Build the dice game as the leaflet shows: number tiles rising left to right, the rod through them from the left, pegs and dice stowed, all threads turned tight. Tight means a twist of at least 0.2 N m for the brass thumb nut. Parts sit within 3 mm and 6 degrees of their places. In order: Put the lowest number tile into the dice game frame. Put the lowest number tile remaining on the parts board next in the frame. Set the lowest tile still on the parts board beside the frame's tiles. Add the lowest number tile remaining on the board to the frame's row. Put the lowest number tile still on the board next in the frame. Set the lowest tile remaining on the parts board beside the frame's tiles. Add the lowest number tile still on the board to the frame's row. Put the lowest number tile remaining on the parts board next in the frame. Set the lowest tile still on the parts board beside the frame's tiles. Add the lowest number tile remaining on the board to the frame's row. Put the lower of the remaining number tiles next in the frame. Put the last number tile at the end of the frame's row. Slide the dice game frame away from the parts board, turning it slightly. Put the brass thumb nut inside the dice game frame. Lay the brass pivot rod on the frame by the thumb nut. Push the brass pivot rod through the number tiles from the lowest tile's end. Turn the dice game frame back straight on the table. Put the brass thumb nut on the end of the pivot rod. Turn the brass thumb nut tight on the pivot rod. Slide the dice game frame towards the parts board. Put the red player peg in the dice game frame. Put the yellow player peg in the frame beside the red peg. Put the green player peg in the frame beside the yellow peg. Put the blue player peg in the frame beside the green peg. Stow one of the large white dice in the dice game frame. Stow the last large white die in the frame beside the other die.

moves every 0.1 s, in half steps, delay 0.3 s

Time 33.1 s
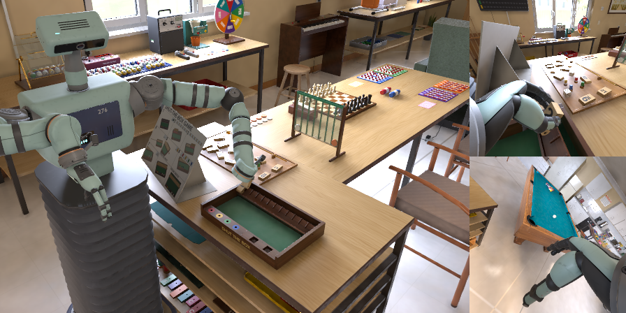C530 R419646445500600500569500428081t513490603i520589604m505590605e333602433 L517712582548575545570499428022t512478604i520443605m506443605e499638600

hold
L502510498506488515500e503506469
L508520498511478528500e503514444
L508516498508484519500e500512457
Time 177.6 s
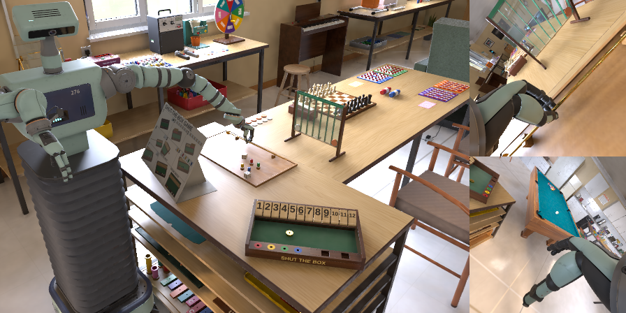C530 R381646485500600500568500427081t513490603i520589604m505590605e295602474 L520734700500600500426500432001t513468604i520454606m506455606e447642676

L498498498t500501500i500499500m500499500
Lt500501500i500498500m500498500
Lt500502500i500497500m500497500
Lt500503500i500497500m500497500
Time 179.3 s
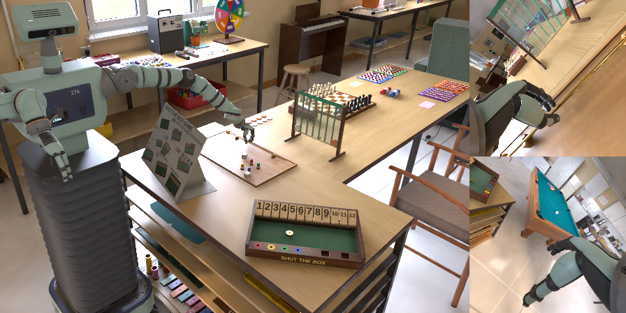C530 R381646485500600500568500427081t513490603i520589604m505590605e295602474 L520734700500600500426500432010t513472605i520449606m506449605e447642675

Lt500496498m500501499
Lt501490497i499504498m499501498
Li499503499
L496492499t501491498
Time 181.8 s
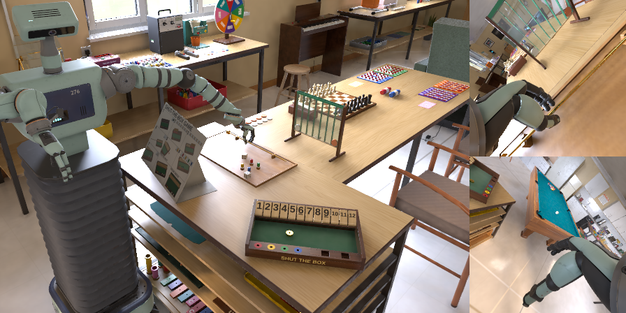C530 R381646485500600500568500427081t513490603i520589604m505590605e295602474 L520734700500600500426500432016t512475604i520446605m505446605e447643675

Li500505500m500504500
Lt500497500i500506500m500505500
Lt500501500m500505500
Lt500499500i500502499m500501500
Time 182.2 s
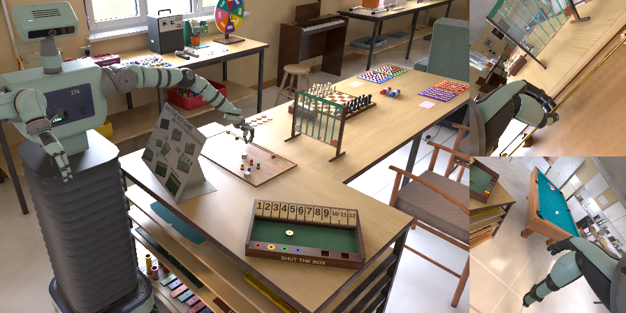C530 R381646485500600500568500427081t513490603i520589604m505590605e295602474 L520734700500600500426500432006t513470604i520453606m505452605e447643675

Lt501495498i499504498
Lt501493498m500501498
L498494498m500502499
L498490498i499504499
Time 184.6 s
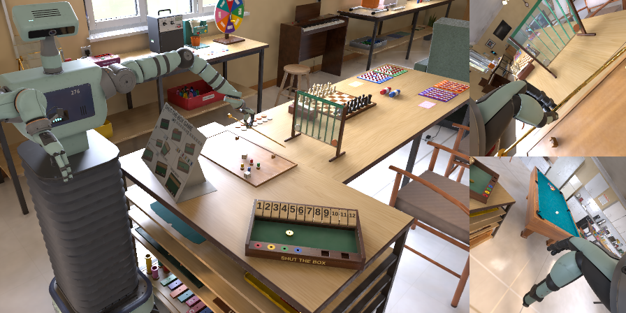C530 R381646485500600500568500427081t513490603i520589604m505590605e295602474 L521712700500600500426500432001t513469604i520456606m505455605e446621678

B549500500
B555500500
B560501500
B564501500
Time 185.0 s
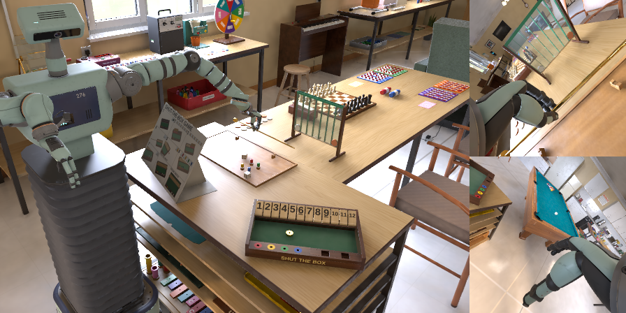C530 R391645475500600500568500427081t513490603i520589604m505590605e304602465 L531712690500600500426500432001t513469604i520456606m505455605e455621669

B565501501
B565501501
B563501500
B560501500
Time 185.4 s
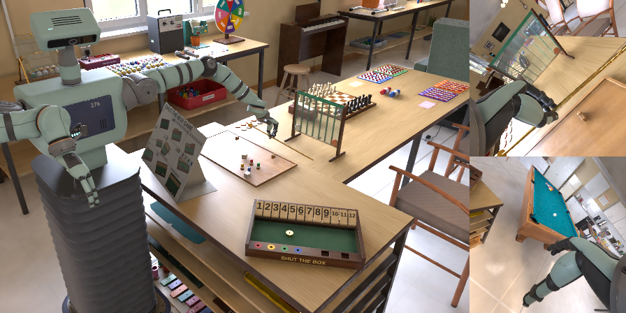C530 R410646454500600500568500427081t513490603i520589604m505590605e322602446 L549712669500600500426500432001t513469604i520456606m505455605e473621650

B554501500
B547501500
B539500500
B530500500
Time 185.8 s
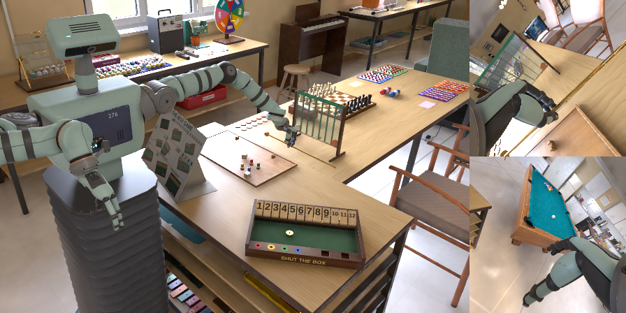C530 R430646434500600500568500427081t513490603i520589604m505590605e341602426 L569713650500600500426500432001t513469604i520456606m505455605e492621630

B520500500
B509500500
hold
hold
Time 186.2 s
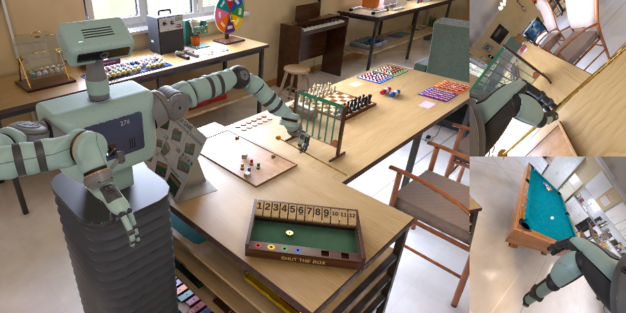C530 R441646423500600500568500427081t513490603i520589604m505590605e353602413 L580713638500600500426500432001t513469604i520456606m505455605e504621617

hold
hold
hold
L494494475500498500500
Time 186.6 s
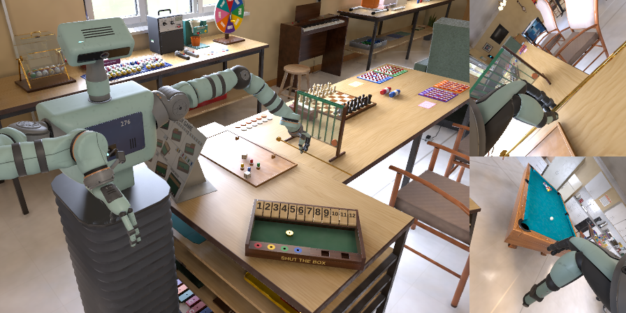C530 R441645423500600500568500427081t513490603i520589604m505590605e355602411 L579712638500600500426500432001t513469604i520456606m505455605e506621615

L483494455500496500500
L477494434500492500500
L472492416500488500500
L470492404500486500500
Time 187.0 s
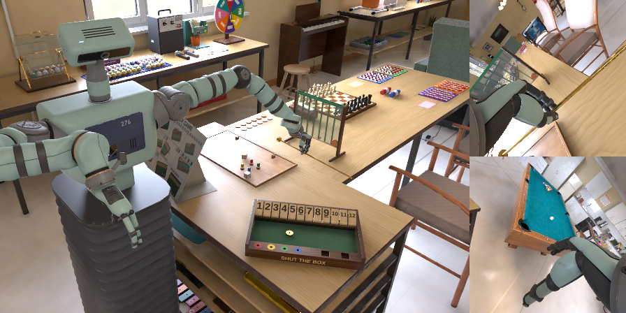C530 R442646422500600500568500427081t513490603i520589604m505590605e355602411 L579712634500600500427500432001t513469604i520456606m505455605e506620615

L471494402500486500500
L471496402498486500500
L471496402498484500500t500495498
L471496402500482502500
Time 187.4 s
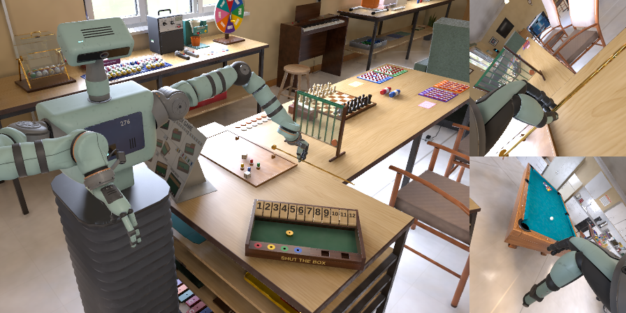C530 R441646422500600500568500427081t513490603i520589604m505590605e355602411 L574712615501600500434501425001t513469604i520456606m505455605e506616614

L470494404500482502500
L469494402498482500500
L471496402498482500500
L472496404500482500500
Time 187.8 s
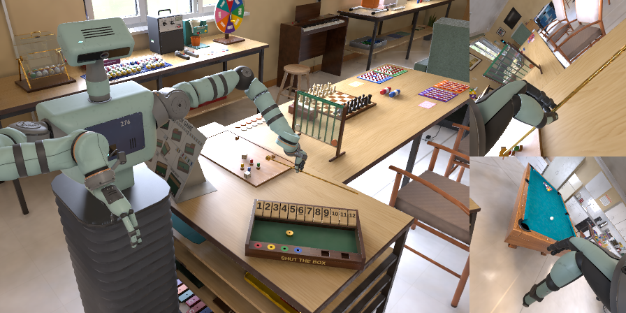C530 R441646422500600500568500427081t513490603i520589604m505590605e355602411 L568712594500600501444501417002t512470604i520456606m505455605e509620611

L472496404500482500500
L470496404500482502500
L470496404500484502500e530526434
L469498402500484500500e532510423
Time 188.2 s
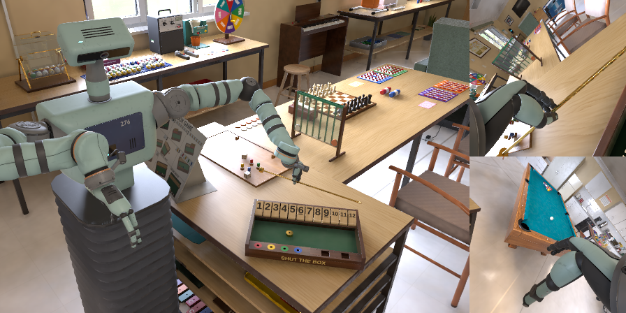C530 R441646422500600500568500427081t513490603i520589604m505590605e355602411 L562711572501600500456500410002t512470604i520456606m505455605e514628605

L472496404500484500500e530504415
L472496404500484500500e526502408
R496496501 L472498404498484500500e520498407
L470502406498486500500e513502407
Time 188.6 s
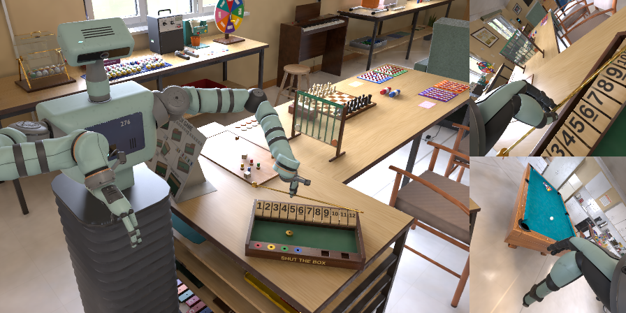C530 R441646422500600500568500427081t513490603i520589604m505590605e355602411 L556712551500600500468500405002t512470604i520456606m505455605e520634590

L473506410500488500500e506512408
L475520419500490500500e499524414
L479532435500492500500e493528424
L488536464e491526453
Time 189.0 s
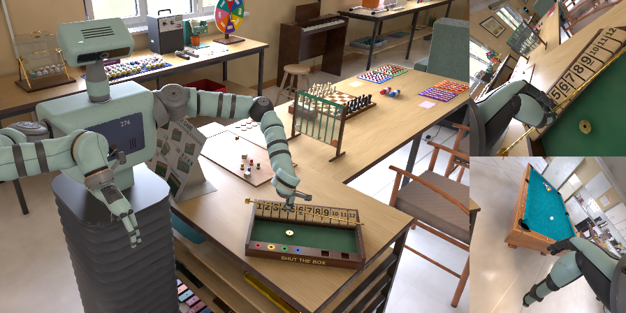C530 R441646422500600500568500427081t513490603i520589604m505590605e355602411 L551713529500600500479500402002t512470604i520456606m505455605e525634570

L495530489
L497518503
hold
hold
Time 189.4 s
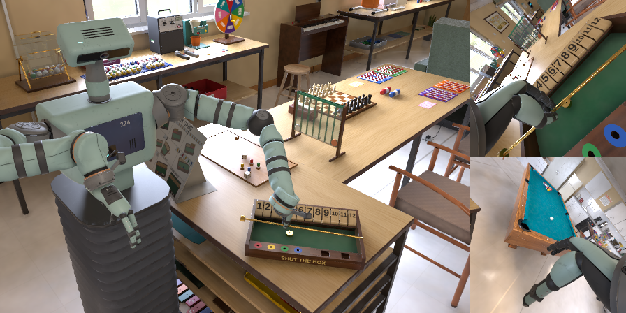C530 R441646422500600500568500427081t513490603i520589604m505590605e355602411 L547720517500600501483501401002t512470604i520456606m505455605e524639555

L498496500
L498496500500500498500
L500502498499494496500
L502508498498490492500
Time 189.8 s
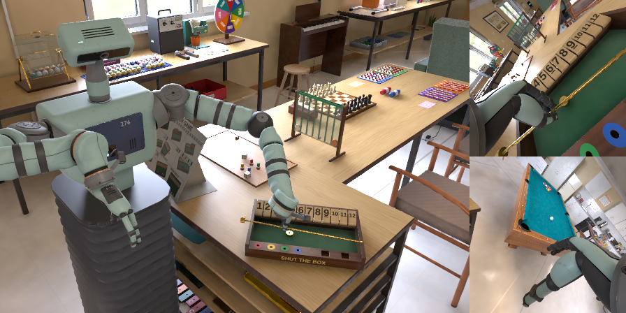C530 R441646422500600500568500427081t513490603i520589604m505590605e355602411 L547722518500600501483500401002t512470604i520456606m505455605e523641554

L500510500498490492500
L500508502499492496500
L498504502498496498500
hold
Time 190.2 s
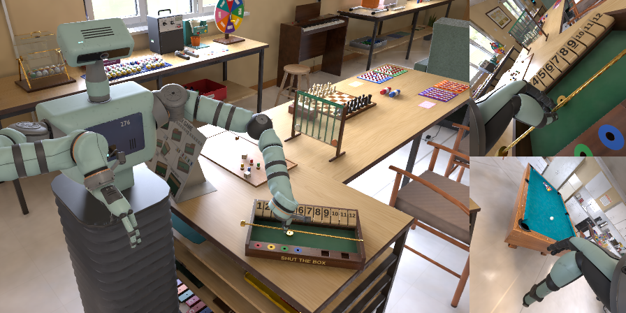C530 R441646422500600500568500427081t513490603i520589604m505590605e355602411 L548724517504600500488500401002t512470604i520456606m505455605e523643554

hold
L498496500
hold
hold
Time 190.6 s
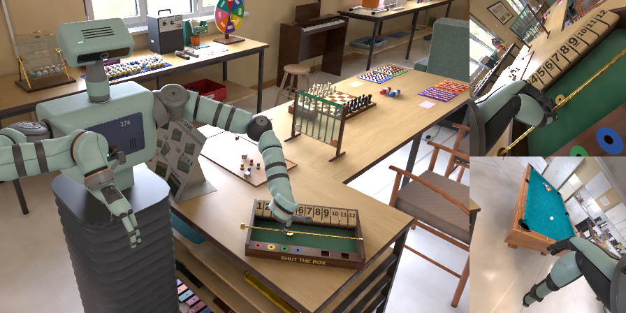C530 R441646422500600500568500427081t513490603i520589604m505590605e355602411 L548725517505600499491499400002t512470604i520456606m505455605e523644554

hold
L500498500
hold
L498496502
Lt502495499i499504498
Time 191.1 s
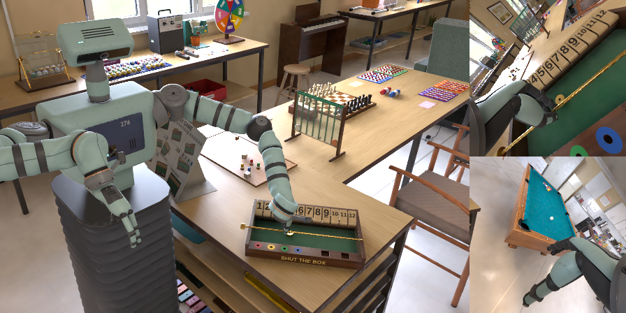C530 R441646422500600500568500427081t513490603i520589604m505590605e355602411 L548725517505600499491499400002t512470604i520456606m505455605e523644554

hold
Lt501497500i500502500m500501500
Lt500500499i500500501m500499500
Lt500501500i500499500
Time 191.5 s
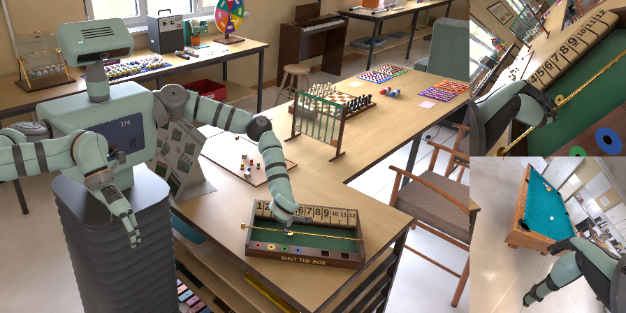C530 R441646422500600500568500427081t513490603i520589604m505590605e355602411 L548725517505600499491499400002t512470604i520456605m505455605e523644554

Lt500501500i500498500m500498500
Lt500502500i500495501m500498500
Lt500502500i500497500m500497500
Lt500509499i500483499m500491500
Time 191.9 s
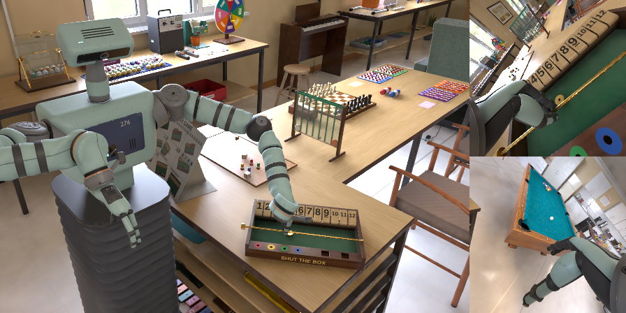C530 R441646422500600500568500427081t513490603i520589604m505590605e355602411 L548725517505600499491499400004t512471604i520456606m505454605e523644554

Lt500514500i500480500m500486500
Lm500486500
Lt501506501i500491499
hold
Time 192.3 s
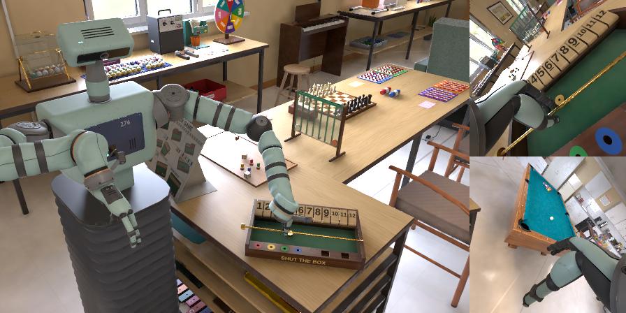C530 R441646422500600500568500427081t513490603i520589604m505590605e355602411 L548725517505600499491499400017t512477604i520448607m505447605e523644554

hold
hold
hold
L498490500
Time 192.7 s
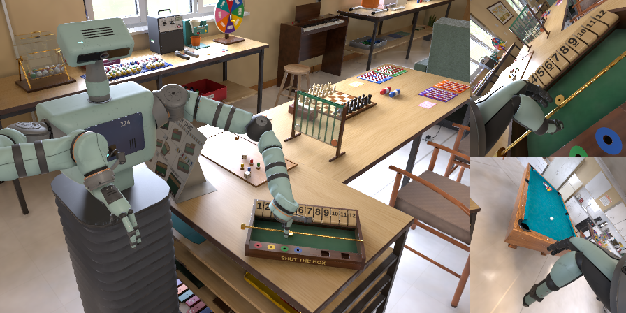C530 R441646422500600500568500427081t513490603i520589604m505590605e355602411 L548725517505600499491499400037t513486605i520435606m505436605e523644554

L496476501
L497456503
L497436503
L496430501
L498434500
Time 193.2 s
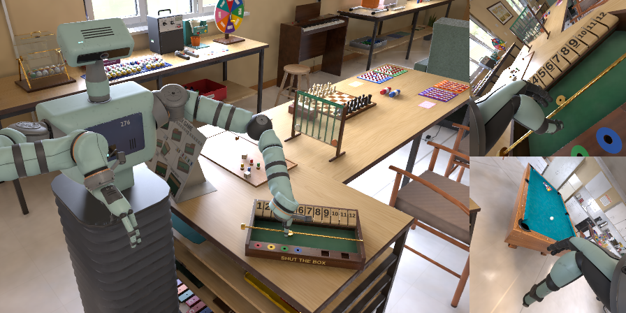C530 R441646422500600500568500427081t513490603i520589604m505590605e355602411 L548723517505600499490499400038t513486605i520435605m505436605e523643554

L498446500
L498460500
L498476500
hold
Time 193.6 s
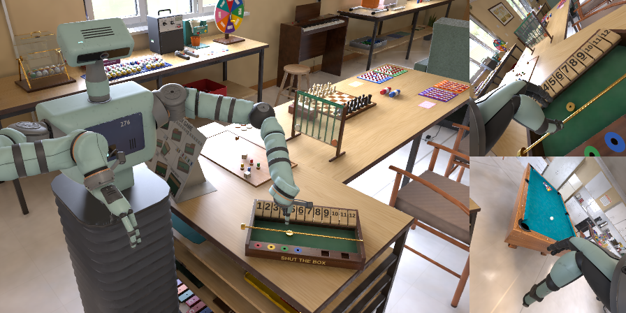C530 R441646422500600500568500427081t513490603i520589604m505590605e355602411 L548710517505600499490499400038t513486605i520435605m505436605e525633557

L498496502
hold
hold
L496498501
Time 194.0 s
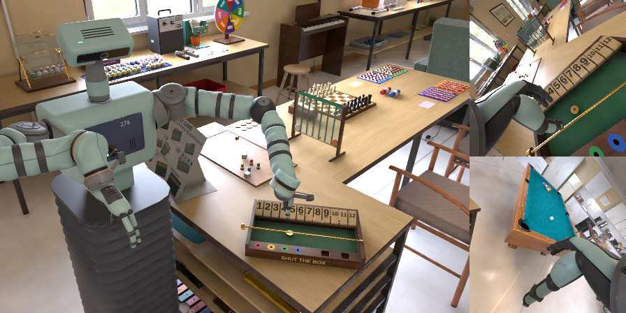C530 R441646422500600500568500427081t513490603i520589604m505590605e355602411 L548704517505600499491499400038t513486605i520435605m505436605e525629558

L488502501501500504500
L474508502500498510500
L458516506500494518500
L440524508500492527500
L424526507499490533500e498516500
L406526509499486541500e498514500
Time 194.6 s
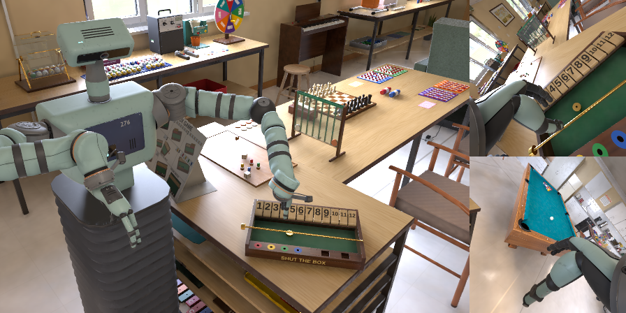C530 R441646422500600500568500427081t513490603i520589604m505590605e355602411 L545705517501600499491499400038t513486605i520435605m505436605e525630558

L387522510499484549500e498518502
L373516511502480555500e497524505
L363502509504476561500e497526505
L354488507507472568500e495530507
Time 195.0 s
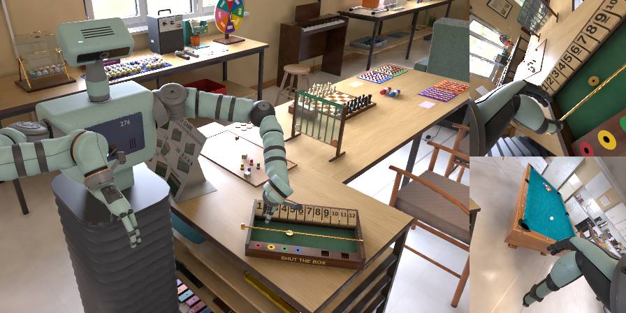C530 R441646422500600500568500427081t513490603i520589604m505590605e355602411 L528711519477597498500498400038t513486605i520435605m505436605e525634559

L349472506511468573500e494534510
L354450501514464577500e492534512
L363432494518462580500e492532512
L376416487525458582500e491538514
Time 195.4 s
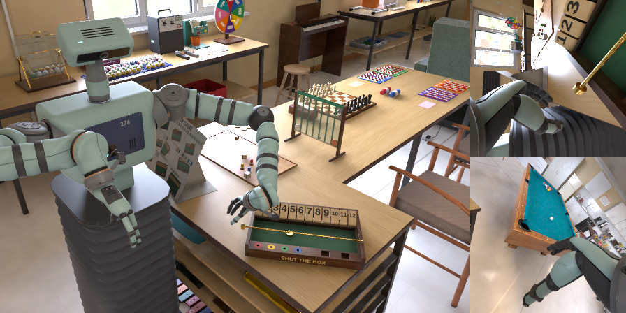C530 R441646422500600500568500427081t513490603i520589604m505590605e355602411 L497712520438578493517505402038t513486605i520435605m505436605e524639560

L396402477529456584500e490540519
L423396467534456585500e488540519
L449396458541456587500e486540520
L477402452547456588500e485538522
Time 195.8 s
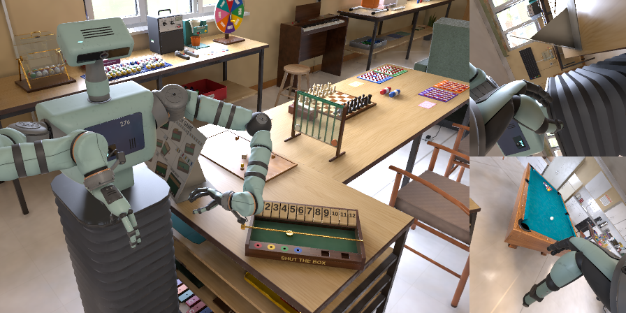C530 R441646422500600500568500427081t513490603i520589604m505590605e355602411 L466697518408534479533534412038t513486605i520435605m505436605e523646564

L502416446551458587500e483540522
L524438443555462586500
L540462444556466584500
L551486445558468583500
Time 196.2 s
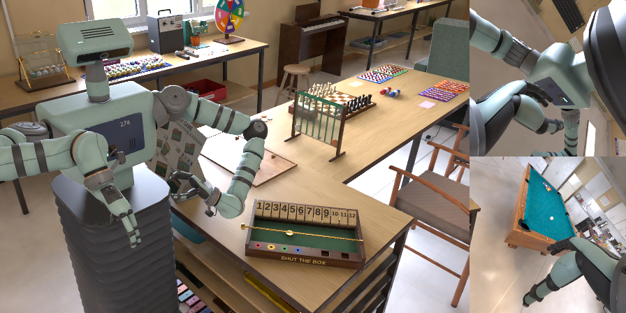C530 R441646422500600500568500427081t513490603i520589604m505590605e355602411 L454674508414486451522576439038t513486605i520435605m505436605e520654568

L555512453560472581500
L553536461559476579500e478532528
L547552471556478575500e476532530
L537566483555482571500e479526525
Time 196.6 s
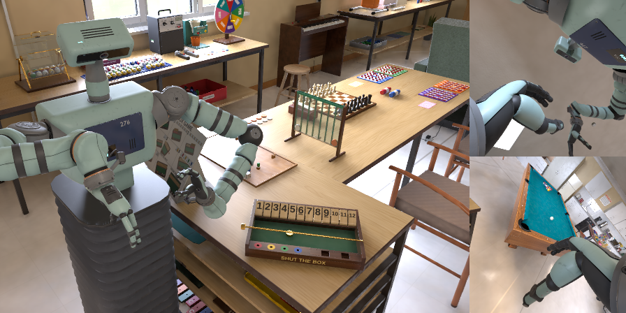C530 R441646422500600500568500427081t513490603i520589604m505590605e355602411 L463664494446468422477595478038t513486605i520435605m505436605e516662572

L525576492553484568500e483522522
L515578501547486561500e482520521
L504576507544490556500e484518520
L494570512538492551500e486514518
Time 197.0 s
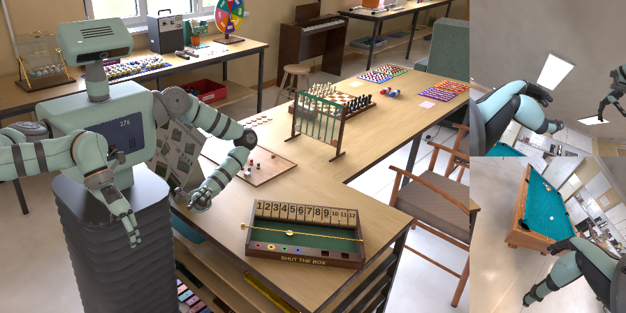C530 R441646422500600500568500427081t513490603i520589604m505590605e355602411 L475676487474484405429570507038t513486605i520435605m505436605e512668578

L489560515533494544500e487512513
L488550517527494537500e490508510
L485542516523496530500e492508508
L486528511517498521500e495504505
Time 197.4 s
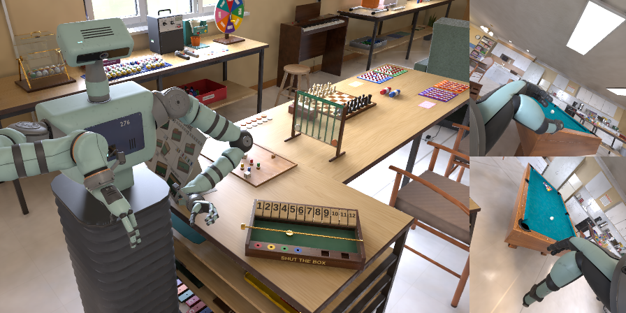C530 R441646422500600500568500427081t513490603i520589604m505590605e355602411 L477694487484506401406529517038t513486605i520435605m505436605e508672582

L492516510509498514500e497502505
L495506505506498507500
L498500502502500502500
hold
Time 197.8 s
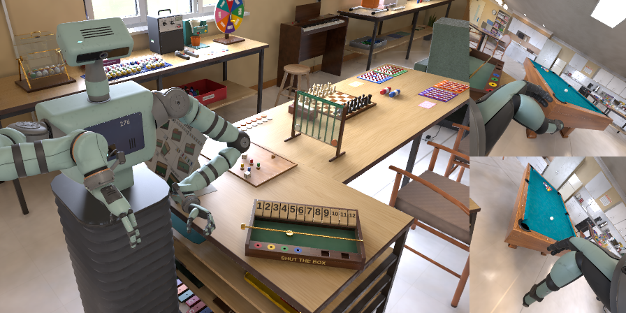C530 R441646422500600500568500427081t513490603i520589604m505590605e355602411 L474704490484519403402503517038t513486605i520435605m505436605e506674584

hold
hold
B502499503
B510495512
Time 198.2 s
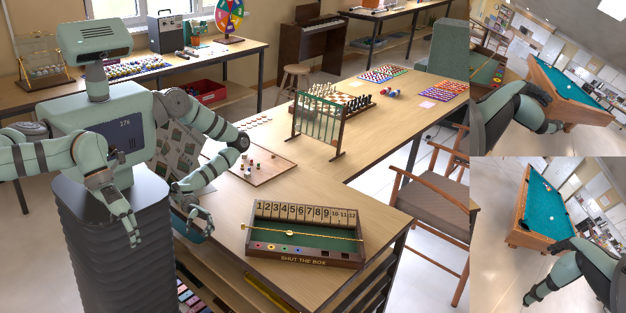C530 R441646422500600500568500427081t513490603i520589604m505590605e355602411 L474705491484521404401500517038t513486605i520435605m505436605e506674584

B520490525
B531485538
B541480550
B548477560
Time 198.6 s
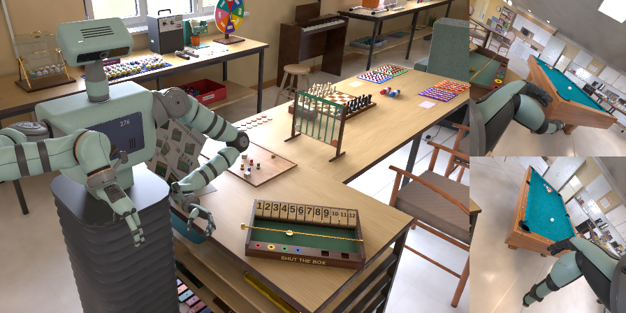C530 R444645422500600499570499429081t513490603i520589604m505590605e358602408 L475705491486520403401500514038t513486605i520435605m505436605e506673584

B553475567
B556474570
B557474570
B555474568
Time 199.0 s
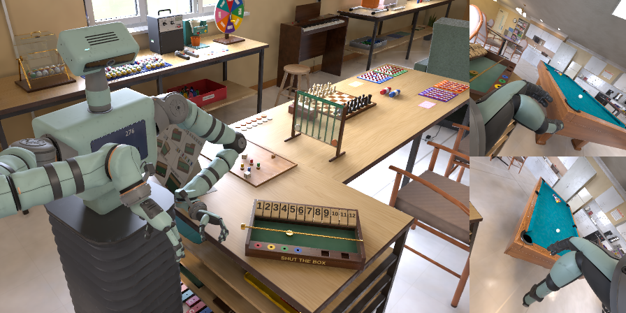C530 R469646409500600500581500441081t513490603i520589604m505590605e382602386 L488705483502521402400500498038t513486605i520435605m505436605e503673581

B550476562
B543480553
B535483543
B524488531
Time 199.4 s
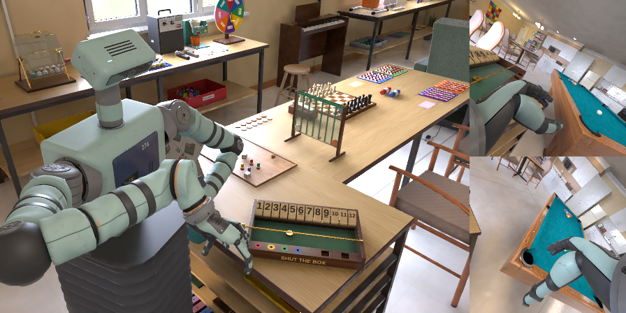C530 R503646401500600500591500459081t513490603i520589604m505590605e423602360 L506705477523521405403500477038t513486605i520435605m505436605e499673576

B513494516
B504498507
B501498508
B502497516
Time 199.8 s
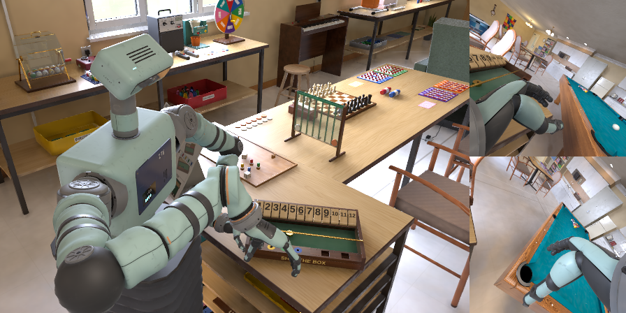C530 R522646399499600500596501470081t513490603i520589604m505590605e451602348 L517705475534521408406500465038t513486605i520435605m505436605e497674573

B504495526
B505493535
B507491543
B508490551
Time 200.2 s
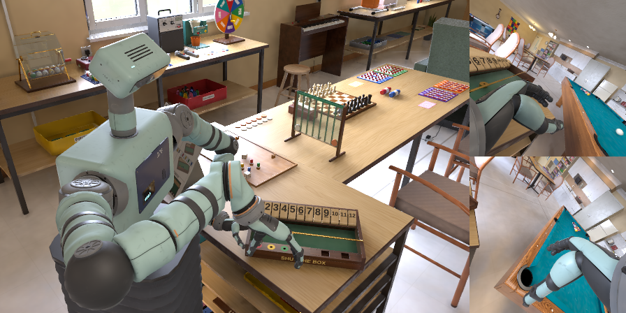C530 R524645403500600500597500474081t513490603i520589604m505590605e457602347 L516705479538520410408500462038t513486605i520435605m505436605e495674574

B509489558
B510488565
B511487570
B512486573
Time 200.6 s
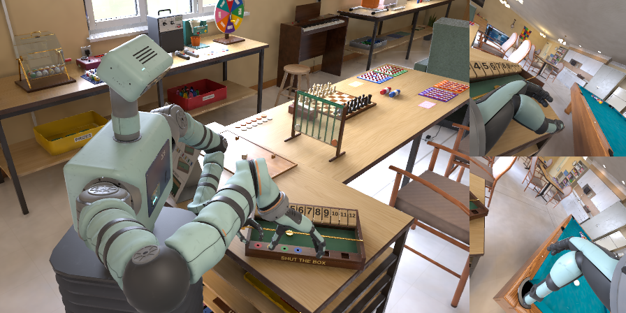C530 R537646411500600500599500488081t513490603i520589604m505590605e475602347 L518705485550521416414500449038t513486605i520435605m505436605e484673577

B513485577
L500498498 B513485579
B513485580
B513485579
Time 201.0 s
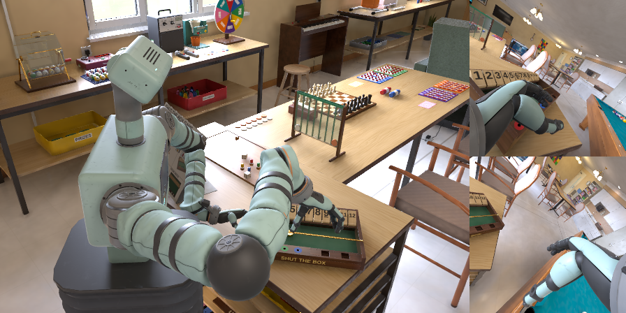C530 R551646429500600500599500510081t513490603i520589604m505590605e504602353 L516705496567521429427500432038t513486605i520435605m505436605e464673579

B513485578
B512485576
B512486573
B511487569
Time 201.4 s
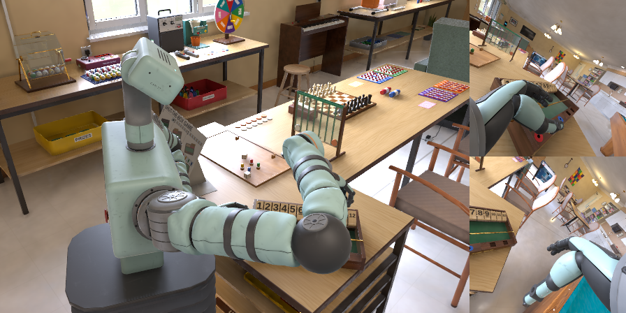C530 R562646451500600500594500534081t513490603i520589604m505590605e535602366 L512705508582521447446500416038t513486605i520435605m505436605e441674575

B510488563
B509489556
B508490549
B507492542
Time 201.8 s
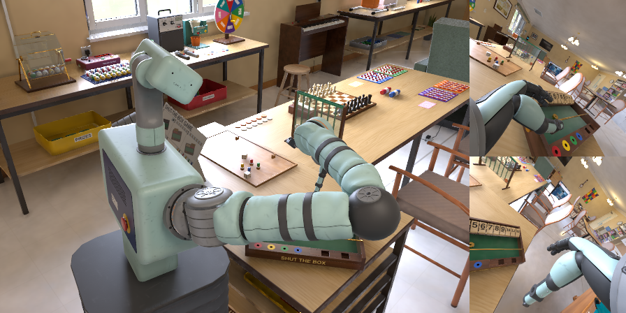C530 R568646473500600500584500554081t513490603i520589604m505590605e560602385 L506705518592521467466500406038t513486605i520435605m505436605e422674568

B505493534
B504495525
B503497516
hold
